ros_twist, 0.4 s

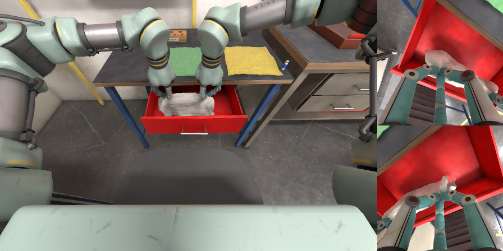R 508 -83 819, 14 0 -99, -86 -50 -12, 0, tips 0 -8 145, 10 4 143, -5 2 144. L 508 79 819, 14 0 -99, 86 -49 12, 1, tips 0 8 145, 11 -5 145, -5 -2 144. Base. Head 0 55. Camera 98 -17 1189, 57 1 -82, 0 -100 -1

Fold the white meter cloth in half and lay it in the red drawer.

right_twist: {linear: {x: -0.051, y: 0.000, z: 0.037}, angular: {x: -0.01, y: 0.21, z: 0.00}}
right_gripper: {position: 0.000}
right_thumb: {thumb_x: 0.000, thumb_y: 0.000, thumb_z: 0.000}
right_index: {index_x: 0.000, index_y: 0.000, index_z: 0.000}
right_middle: {middle_x: 0.000, middle_y: 0.000, middle_z: 0.000}
left_twist: {linear: {x: -0.053, y: 0.001, z: 0.037}, angular: {x: 0.00, y: 0.22, z: 0.00}}
left_gripper: {position: 0.000}
left_thumb: {thumb_x: 0.000, thumb_y: 0.000, thumb_z: 0.000}
left_index: {index_x: 0.000, index_y: 0.000, index_z: 0.000}
left_middle: {middle_x: 0.000, middle_y: 0.000, middle_z: 0.000}
cmd_vel: {linear: {x: 0.000, y: 0.000}, angular: {z: 0.000}}
head: {pan: 0.00, tilt: 0.00}
